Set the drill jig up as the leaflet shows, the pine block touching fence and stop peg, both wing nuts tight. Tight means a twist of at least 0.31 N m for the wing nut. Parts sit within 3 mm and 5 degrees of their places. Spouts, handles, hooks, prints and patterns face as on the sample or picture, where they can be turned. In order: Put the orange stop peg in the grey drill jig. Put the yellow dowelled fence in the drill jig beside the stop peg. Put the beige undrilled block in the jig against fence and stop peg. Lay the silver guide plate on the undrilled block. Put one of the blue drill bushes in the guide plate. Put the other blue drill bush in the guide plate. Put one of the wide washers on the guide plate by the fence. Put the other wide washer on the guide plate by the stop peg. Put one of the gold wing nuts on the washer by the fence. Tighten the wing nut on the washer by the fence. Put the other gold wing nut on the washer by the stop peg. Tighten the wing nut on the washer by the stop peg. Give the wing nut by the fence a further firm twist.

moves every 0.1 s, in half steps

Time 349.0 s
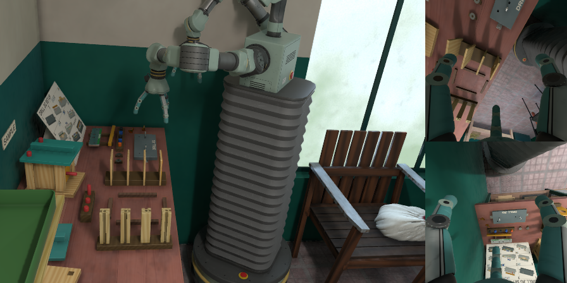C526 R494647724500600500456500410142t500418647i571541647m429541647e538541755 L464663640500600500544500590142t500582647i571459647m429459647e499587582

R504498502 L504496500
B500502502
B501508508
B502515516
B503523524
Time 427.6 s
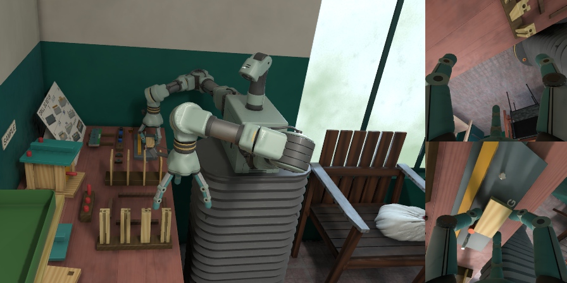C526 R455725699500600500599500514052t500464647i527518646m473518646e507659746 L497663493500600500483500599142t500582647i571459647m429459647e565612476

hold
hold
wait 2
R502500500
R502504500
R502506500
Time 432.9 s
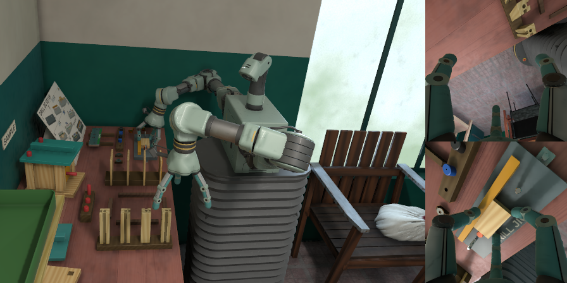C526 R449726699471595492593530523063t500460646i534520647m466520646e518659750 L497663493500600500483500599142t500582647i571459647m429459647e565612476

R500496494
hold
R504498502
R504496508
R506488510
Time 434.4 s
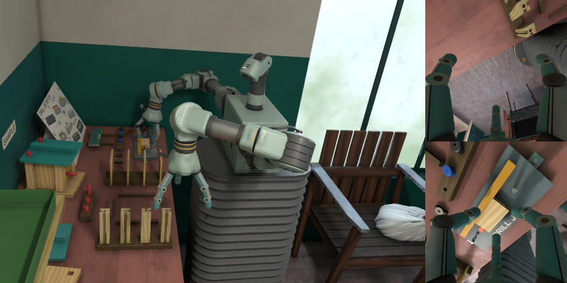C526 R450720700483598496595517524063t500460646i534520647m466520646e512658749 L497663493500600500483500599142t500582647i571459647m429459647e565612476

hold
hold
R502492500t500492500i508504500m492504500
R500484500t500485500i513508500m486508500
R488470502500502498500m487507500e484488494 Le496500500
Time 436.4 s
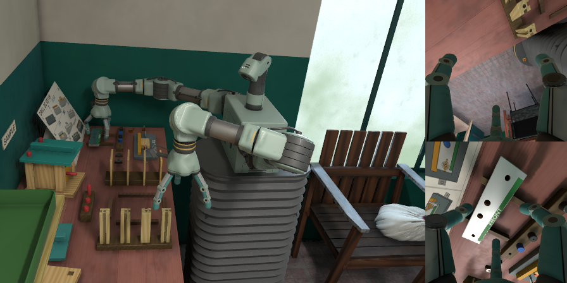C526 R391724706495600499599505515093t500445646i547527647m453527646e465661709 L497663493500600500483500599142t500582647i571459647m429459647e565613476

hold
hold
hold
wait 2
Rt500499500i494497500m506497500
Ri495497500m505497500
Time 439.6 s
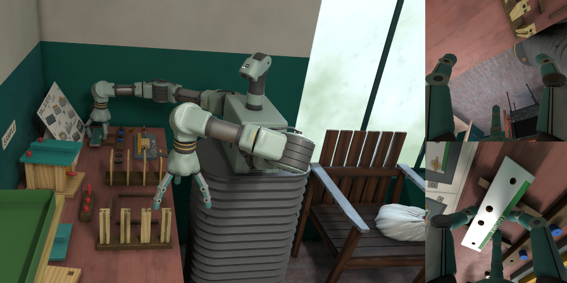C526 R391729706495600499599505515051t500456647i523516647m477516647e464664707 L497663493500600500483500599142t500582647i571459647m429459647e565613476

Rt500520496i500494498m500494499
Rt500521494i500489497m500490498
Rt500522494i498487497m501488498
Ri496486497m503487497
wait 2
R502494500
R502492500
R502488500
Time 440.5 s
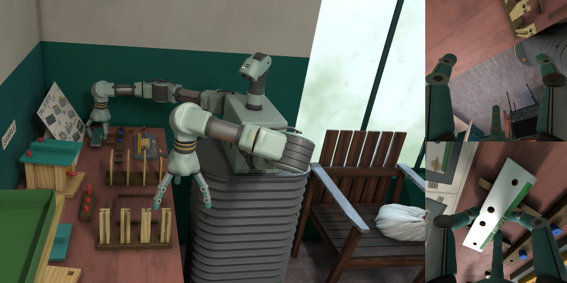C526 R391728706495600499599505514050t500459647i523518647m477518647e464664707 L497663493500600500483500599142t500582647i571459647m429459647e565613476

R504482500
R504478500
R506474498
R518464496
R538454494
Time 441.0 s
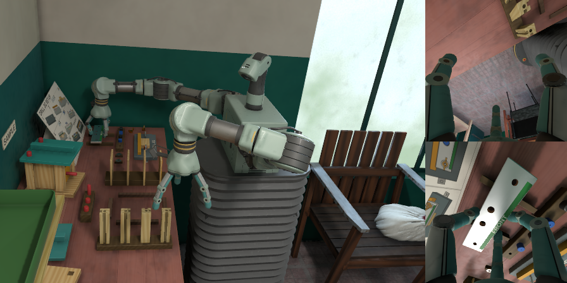C526 R392724705495600499599505515050t500459647i523518647m477518647e465662709 L497663493500600500483500599142t500582647i571459647m429459647e565613476

R564452492
R588458490e564472586
R606466487
R616472485498500500500
R620478483
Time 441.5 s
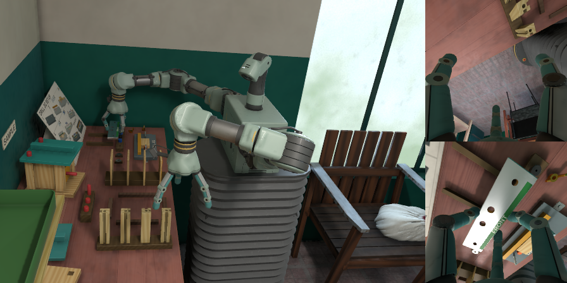C526 R414715703494600500599506515050t500459647i523518647m477518647e481656729 L497663493500600500483500599142t500582647i571459647m429459647e565613476

R622482483
R622488483
R620494483
R612500485
R600506487
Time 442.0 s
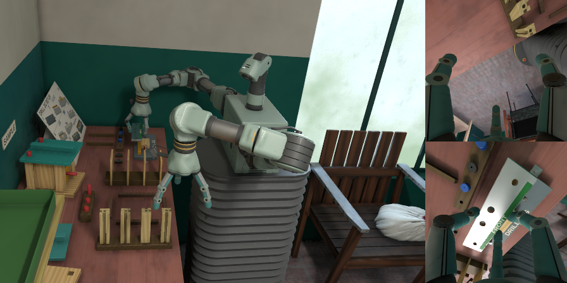C526 R442714699494600499599506515050t500459647i523518647m477518647e499655742 L497663493500600500483500599142t500582647i571459647m429459647e565613476

R576514488
R550518492
R526514496
hold
hold
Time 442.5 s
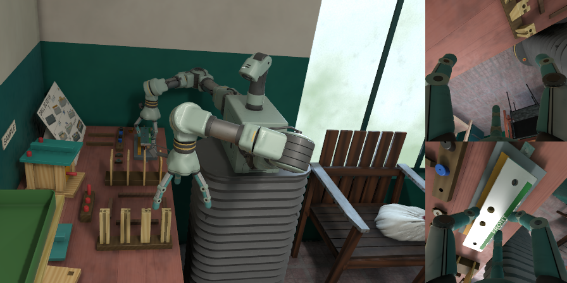C526 R450717697495600499599505514050t500459647i523518647m477518647e505657746 L497663493500600500483500599142t500582647i571459647m429459647e565613476

hold
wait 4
R502500498502500500500
R502502498
R502504498502500500500
R502502500
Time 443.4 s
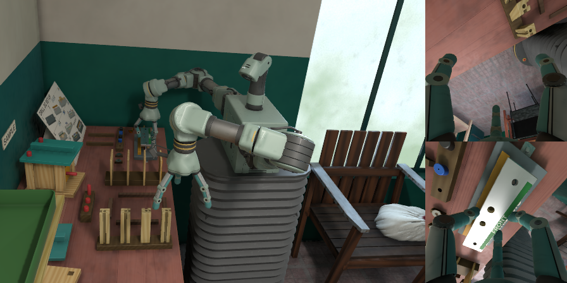C526 R450718697495600500599505515050t500459647i523518647m477518647e505657745 L497663493500600500483500599142t500582647i571459647m429459647e565613476

R502504500
R502506500
R502508500
R502506500
R502506500
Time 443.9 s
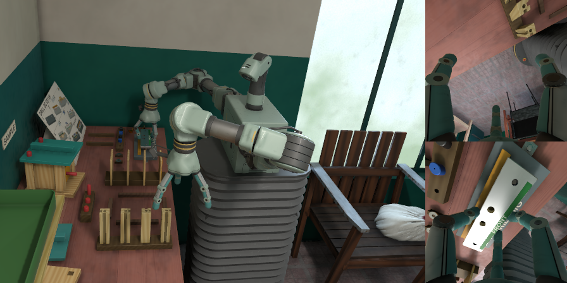C526 R450721697495600500599505515050t500459647i523518647m477518647e505658745 L497663493500600500483500599142t500582647i571459647m429459647e565613476

R502506500
R502508500
R502506500
R502506500
R502506500
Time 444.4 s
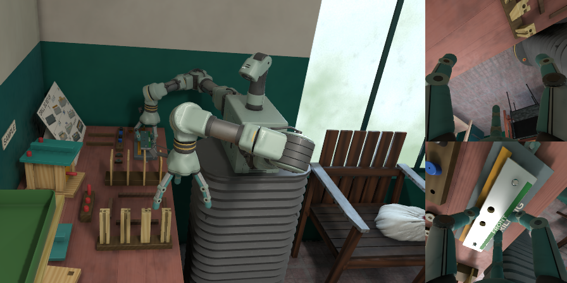C526 R450723697495600500599505515050t500459647i523518647m477518647e504658745 L497663493500600500483500599142t500582647i571459647m429459647e565613476

hold
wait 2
Rt500503500i498492499m500497500
R502494500t500501500i500499500m500499500
R502488500t500499500i501501500m499501500
R502482500t500499500i502502500m498501500
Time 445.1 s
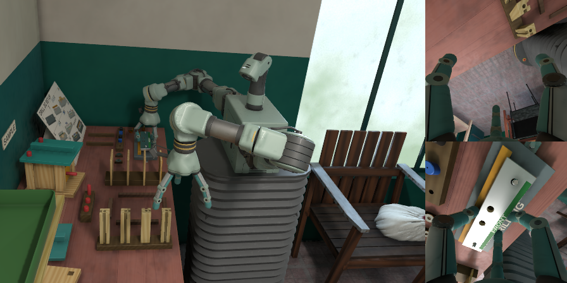C526 R450723697495600500599505515052t500457648i523518647m477519647e504658745 L497663493500600500483500599142t500582647i571459647m429459647e565613476

R502478500t500498500i504502500m496502500
R502480500t500495500i508503500m492503500
R502486500t500493499i514505500m486505500
Rt500497499i512504500
Rt500502499i509502499m491502499
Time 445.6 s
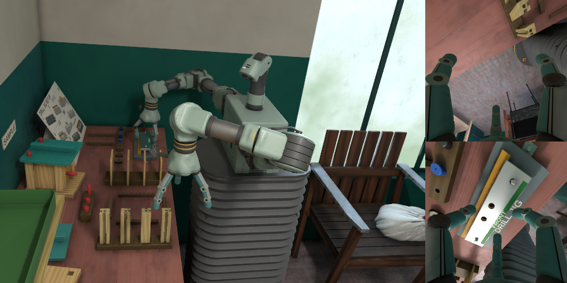C526 R450720697495600500599505514073t500451647i535523647m465523647e505657745 L497663493500600500483500599142t500582647i571459647m429459647e565613476

hold
hold
R502492500t500507500i492494500m508494500
R500486500t500512500i490494500m510493500
R484480500t500512500i490494500m510494500
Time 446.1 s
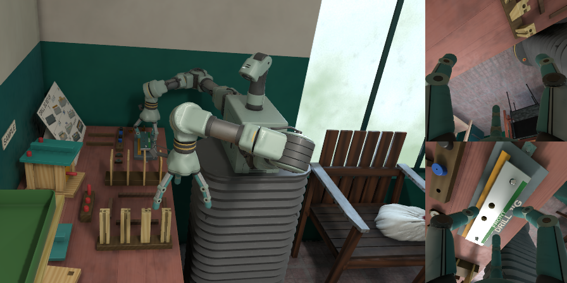C526 R450719697495600500599505515064t500459647i534520647m466520646e505657745 L497663493500600500483500599142t500582647i571459647m429459647e565613476

R464482502500500498500t500512500i490494500m510494500
R434490502500500496500t500502500i498498500m502499500e448490472 Le496500500
R412500504t500508498i489494497m511494497
R398512503500500498500t500505500i496497500m504498500
R398522503500500498500t500504500
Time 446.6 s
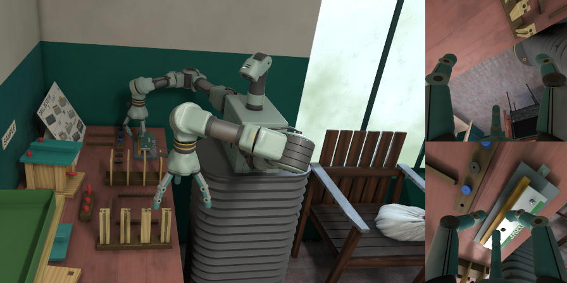C526 R437717698497600500599503515040t500471646i524514645m476514645e493656739 L497663493500600500483500599142t500582647i571459647m429459647e565613476

R410528504500500498500t500501500i499499500m501499500
R426530504t500510497i487493495m513492495
R450530502500500498500t500504499i495497498m505497498
R470526502t500509497i489494496m511494496
R488516500t500495502i507504503m493504503
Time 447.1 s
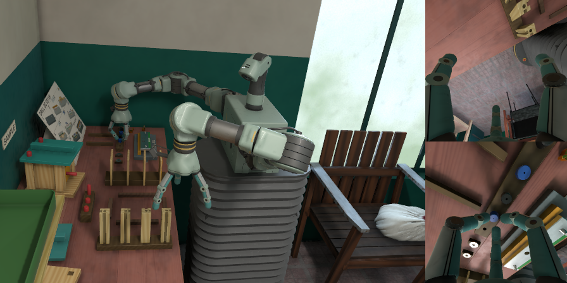C526 R418725698501600500599500515021t500479644i515508643m485509643e481660729 L497663493500600500483500599142t500582647i571459647m429459647e565613476

hold
hold
hold
hold
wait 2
R502500500t500508500i493496500m506496500
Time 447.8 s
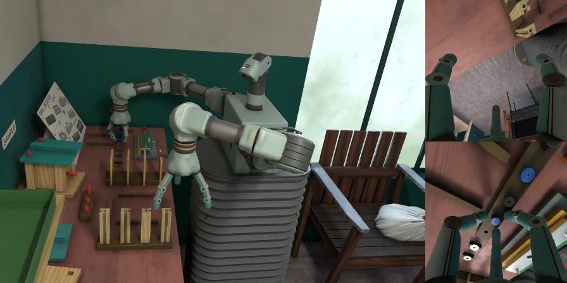C526 R417726698500600500599500515035t500474646i522513646m478513646e481660729 L497663493500600500483500599142t500582647i571459647m429459647e565613476

R500504500t500512500i490495500m510494500
Rt500504500i497498500m503498500
Rt500504499i494497498m506497498
Rt500507496i490494495m509495495
Rt500509497m510494496
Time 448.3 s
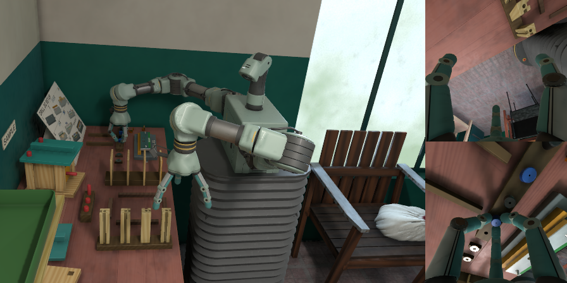C526 R417727698500600500599500515016t500484646i514508645m487508645e481661729 L497663493500600500483500599142t500582647i571459647m429459647e565613476

Rt500506498i493496497m506497498
hold
hold
Ri494495497
R502492500
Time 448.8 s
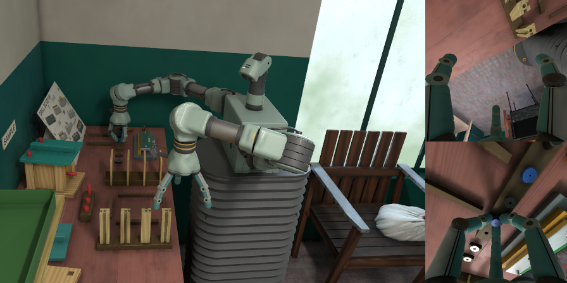C526 R417727698500600500599500515014t500484646i513508645m488507645e481661729 L497663493500600500483500599142t500582647i571459647m429459647e565613476

R502486500
R502478500
R506470500t500506497m506496497
R524460496
R548454492i493495497
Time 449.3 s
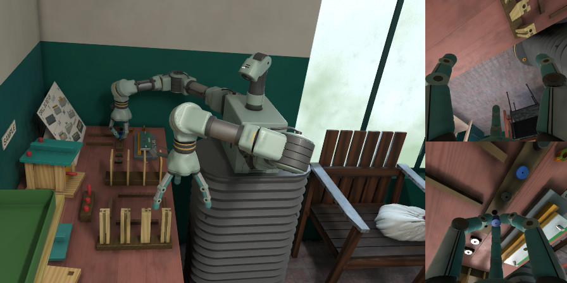C526 R419721698500600500599500515014t500484646i513508645m488507645e482658730 L497663493500600500483500599142t500582647i571459647m429459647e565613476

R580458486i493494496
R602466483
R608480483
R600490483
R576502486500500498500
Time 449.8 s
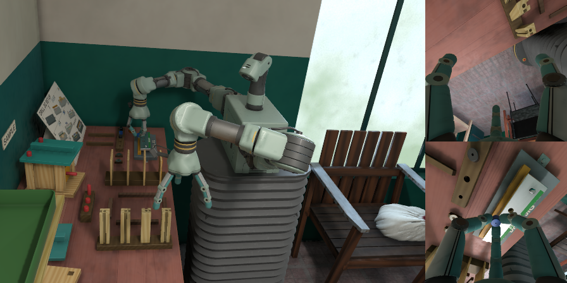C526 R440716694499600500599501515014t500484646i513508645m488507645e494656739 L497663493500600500483500599142t500582647i571459647m429459647e565613476

R550508490
R524508496
R510504498
hold
hold
hold
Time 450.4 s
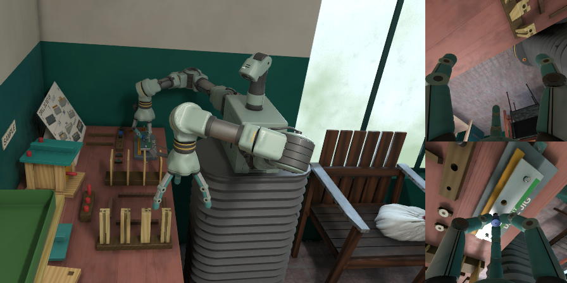C526 R446717693500600500599500515014t500484646i513508645m488507645e497656741 L497663493500600500483500599142t500582647i571459647m429459647e565613476

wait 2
R502500500
R502504500
R502506498
R502508498
R502506500
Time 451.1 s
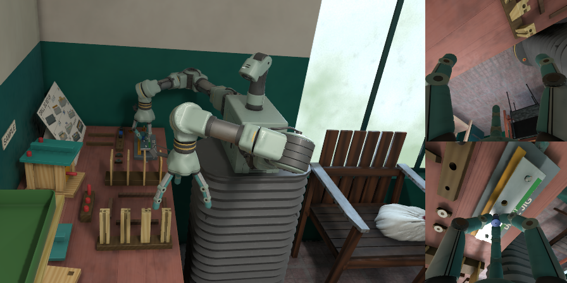C526 R446718693500600500599500515014t500484646i513508645m488507645e497657741 L497663493500600500483500599142t500582647i571459647m429459647e565613476

R502506500
R502506500
R502506500
R502504500
hold
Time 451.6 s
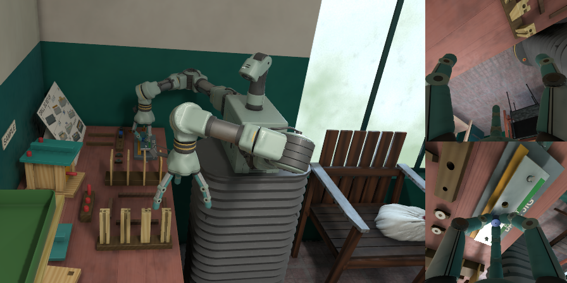C526 R446721693500600500599500515014t500484646i513507645m488507645e497657741 L497663493500600500483500599142t500582647i571459647m429459647e565613476

hold
hold
Rt500503499i497497499m503498499
Rt500501500i499500500m501500500
Rt500498500i501501500m499501500
Rt500497500i502501500m497501500
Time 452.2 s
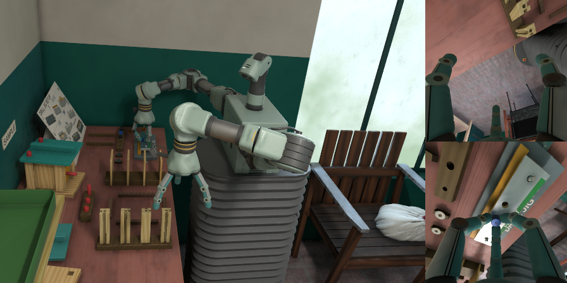C526 R446721693500600500599500515017t500482646i514508646m487507645e497657741 L497663493500600500483500599142t500582647i571459647m429459647e565613476

Rt500496500i503502500m496502500
Rt500493500i507504500m493504500
Rt500494500i508504500m493504501
Ri507504501m494504501
Rt500498500i503502501
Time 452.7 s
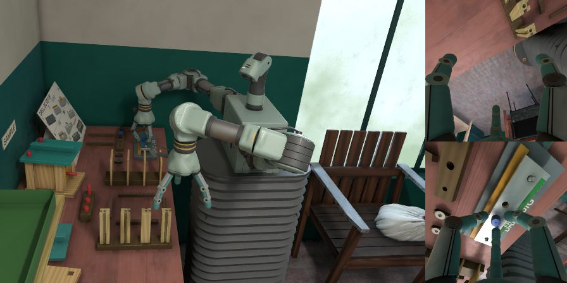C526 R446721693500600500599500515032t500475646i521512646m480511646e497657741 L497663493500600500483500599142t500582647i571459647m429459647e565613476

Rm497502501
Ri501501501
Re496494500
R502494502
R502486502i502501500
R496474506i501500500
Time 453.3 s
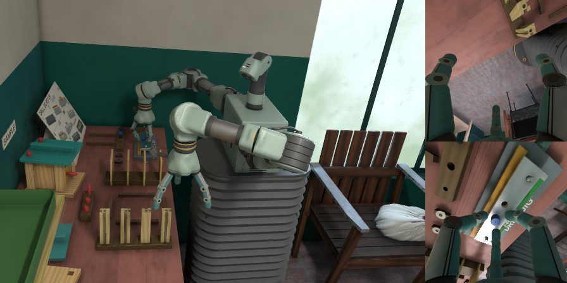C526 R446720693500600500599500515036t500474646i523513647m477513647e497656741 L497663493500600500483500599142t500582647i571459647m429459647e565612476

R486462512
R468462530i499500500
R444470550i499500500
R426484566
R418498572
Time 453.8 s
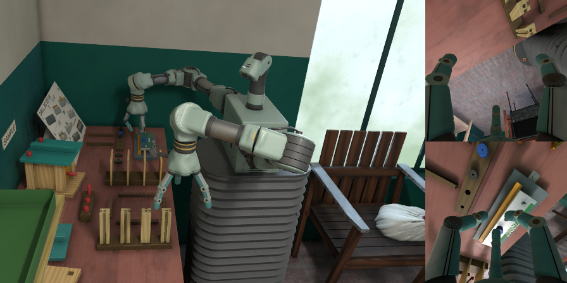C526 R436713701500600500599500515036t500474646i523513647m477513647e495655740 L497663493500600500483500599142t500582647i571459647m429459647e565613476

R418512572
R418524572
R426536566
R440544554
R458546540
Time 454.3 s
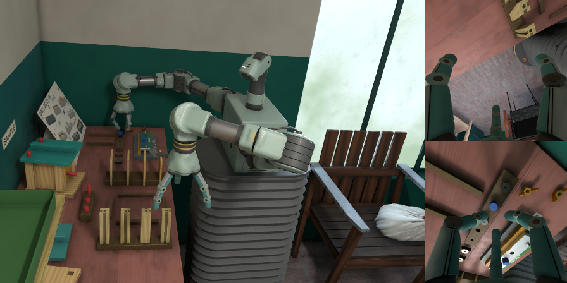C526 R417721718501600500599499515036t500474646i522513647m477513647e486658733 L497663493500600500483500599142t500582647i571459647m429459647e565613476

R476542522
R490530510e490506490
Re492498494
hold
hold
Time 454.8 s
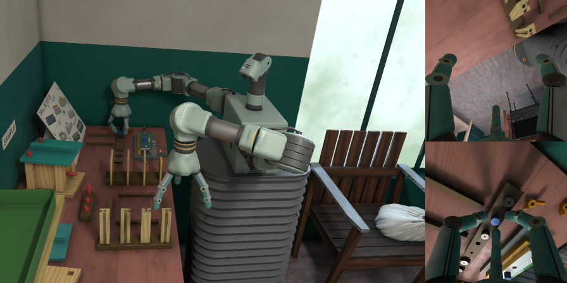C526 R414726720500600500599500515036t500474646i522513647m477513647e483660731 L497663493500600500483500599142t500582647i571459647m429459647e565613476

hold
hold
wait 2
R508498492
R510498486
R510498488
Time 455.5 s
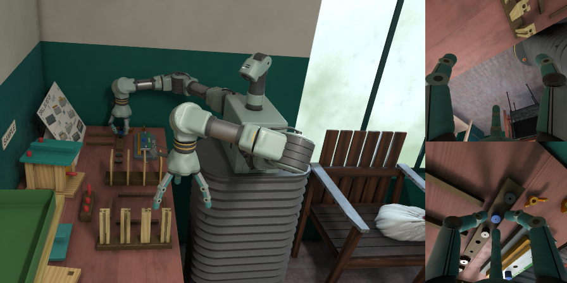C526 R415726718500600500599500515036t500474646i522513647m477513647e484660732 L497663493500600500483500599142t500582647i571459647m429459647e565613476

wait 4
R502496500
hold
hold
R498494504
R496492508
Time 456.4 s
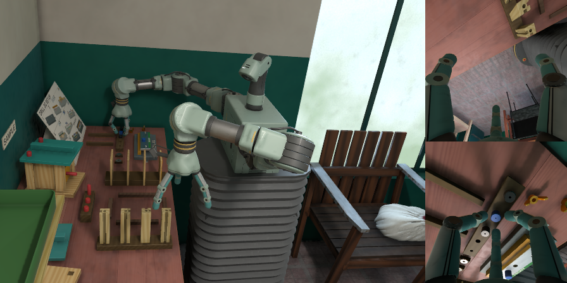C526 R415726718500600500599500515036t500474646i522513647m477513647e484660732 L497663493500600500483500599142t500582647i571459647m429459647e565613476

R494494512
R494500510
hold
R500500502
hold
hold
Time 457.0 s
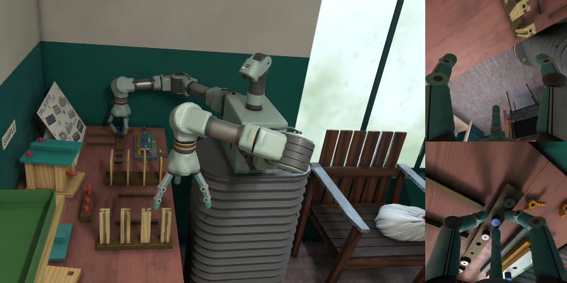C526 R414726720500600500599500515036t500474646i522513647m477513647e483660731 L497663493500600500483500599142t500582647i571459647m429459647e565613476

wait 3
R504500498t500508500i493496500m508496500
R506502498t500511500i490494500m511494500
Rt500502500i498499499m502499499
Rt500504498i493496497m507496497
Rt500507497i490494495m510494495
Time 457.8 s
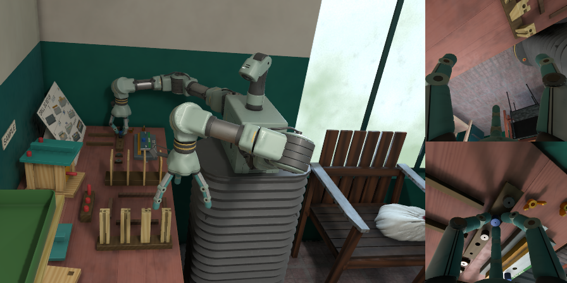C526 R414727720500600500599500515022t500481647i516510646m484509646e484660731 L497663493500600500483500599142t500582647i571459647m429459647e565613476

Rt500509497
R502498500m507496497
hold
hold
hold
R502492500
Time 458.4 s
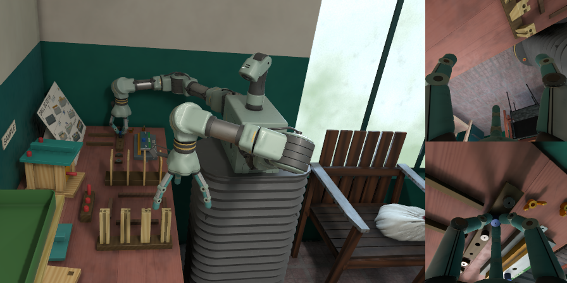C526 R414727720500600500599500515014t500484646i512507645m488507645e484660731 L497663493500600500483500599142t500582647i571459647m429459647e565613476

R502486500
R502478498
R506470498500498500500
R518462490500492500500
R536456480500484500500
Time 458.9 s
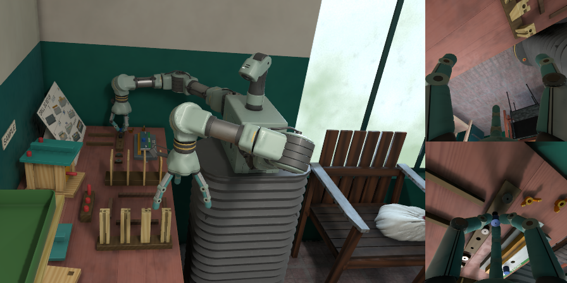C526 R415723720500600500599500516014t500484646i512508645m488507645e485659732 L497663493500600500483500599142t500582647i571459647m429459647e565613476

R560460464500480500500
R580466452500480500500
R592474445500480500500
R594482443498478500500
R586492446498478498500
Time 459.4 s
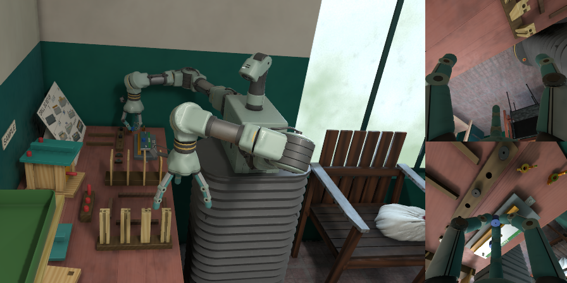C526 R433715709499600500594501533014t500484646i512508645m488507645e496656741 L497663493500600500483500599142t500582647i571459647m429459647e565613476

R576500454500478498500
R556508466500480498500
R538512478500480498500
R518508490
R508502498498494500500i494495497m505496497
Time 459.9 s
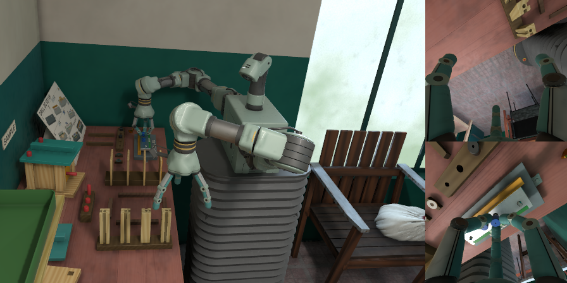C526 R445717701500600501588500547014t500484646i512508645m488507645e501657743 L497663493500600500483500599142t500582647i571459647m429459647e565613476

R502498500
hold
hold
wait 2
R502500500
R502504500
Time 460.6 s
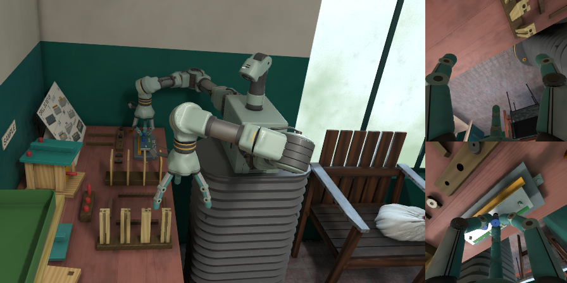C526 R445717701500600500588500548014t500484646i513507645m488507645e501657744 L497663493500600500483500599142t500582647i571459647m429459647e565613476

R502508498
R502508498
R502508500
R502506500
R502506500
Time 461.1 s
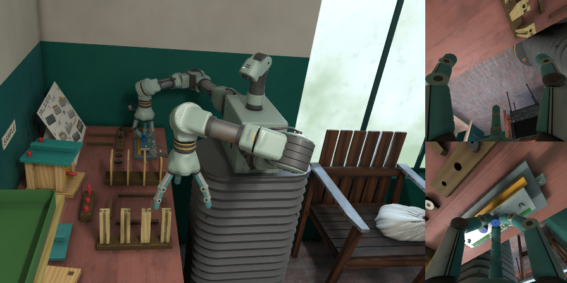C526 R445720701500600500588500548014t500484646i513507645m488507645e501658743 L497663493500600500483500599142t500582647i571459647m429459647e565613476

R502506500
R502504500
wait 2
Ri495495497m504497498
Rt500502499i498498499m501499499
Rt500499500i501500500m499500500
Rt500498500i502501500m498501500
Rt500497500i502502500m498501500
Ri502501500m498501500
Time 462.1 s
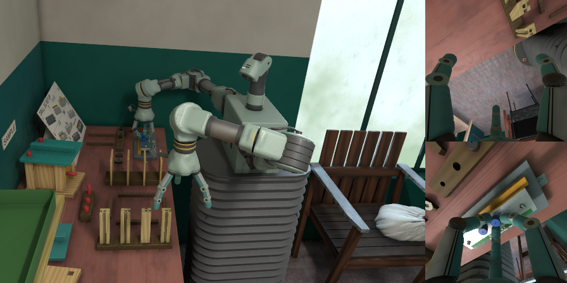C526 R445721701500600500588500548018t500481646i514508645m486508645e501658743 L497663493500600500483500599142t500582647i571459647m429459647e565613476

R502496500t500499500
Rt500499500i502501501m497502501
R502494500i503501501m497502501
R502490500
R502482500t500499501i502501501m498501501
R502480500
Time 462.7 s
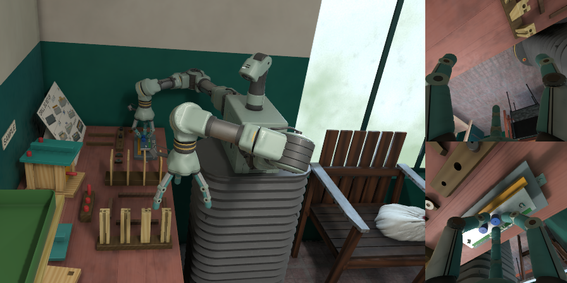C526 R445719701500600500588500548025t500479646i518510646m483510646e501658744 L497663493500600500483500599142t500582647i571459647m429459647e565613476

R502480500
R502486500
hold
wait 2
Rt500498501i502502501m498502501
Rt500484504i514508504m486508504
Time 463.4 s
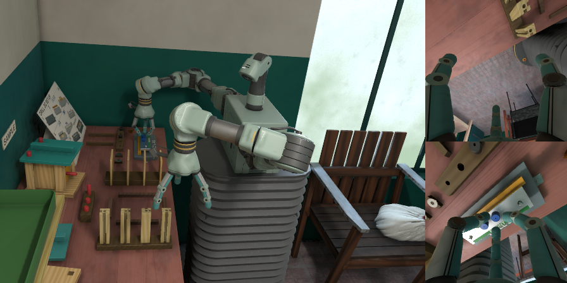C526 R445717701500600500588500548027t500478647i519511647m482511647e501657744 L497663493500600500483500599142t500582647i571459647m429459647e565613476

Rt500466505i532519505m468519505
Rt500449500i545526500m455526500
Rt500455496i540523496m459523496
R502498502
Rt500488496i520511494
